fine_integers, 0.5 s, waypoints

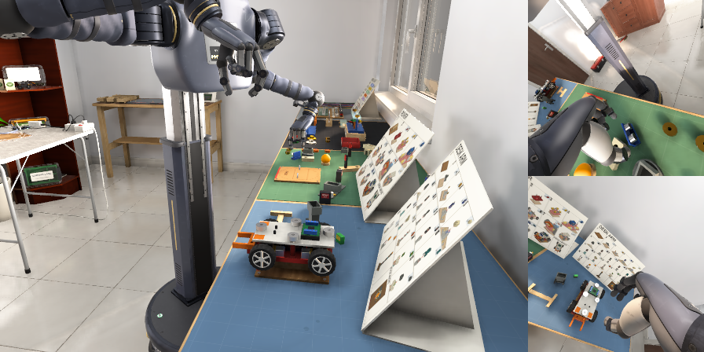R 430 -201 1142, 0 0 -100, 86 50 0, 37, tips 15 21 124, 24 73 125, 6 73 125, -10 40 66, -22 39 60. L -20 509 815, 0 0 -100, -1 100 0, 38, tips 15 -10 125, 15 -84 126, 6 -43 74, -10 -40 66, -22 -39 60. Base. Camera 996 -687 1216, -68 66 -33, 70 72 0
43032,-20107,114199,15652,27208,64,3726,1492,2075,12445,2379,7315,12532,645,7286,12516,-985,4018,6609,-2151,3909,5978,-1954,50889,81479,-137,31374,24,3834,1495,-1022,12468,1500,-8363,12569,573,-4349,7410,-962,-4005,6650,-2155,-3933,5982,0,0,0

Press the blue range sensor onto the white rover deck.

43047,-20139,114192,15652,27208,66,3738,1466,2141,12454,2422,7371,12539,640,7297,12477,-987,4022,6593,-2132,3909,5980,-1982,50641,76873,-153,31460,16,3855,1498,-1007,12468,1502,-8382,12570,622,-4374,7418,-966,-4044,6618,-2100,-3936,5996,-1,-9,0
